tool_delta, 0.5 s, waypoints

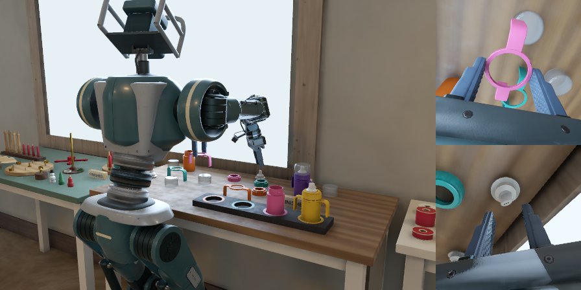R 187 407 1642, 24 97 5, -19 0 98, 36. L -80 356 1620, 2 100 1, -53 2 -85, 58. Base. Camera 483, 0 19 98, 100 0 0

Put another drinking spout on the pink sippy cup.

R497499504481492436500 L500500500500500500494 B500500500
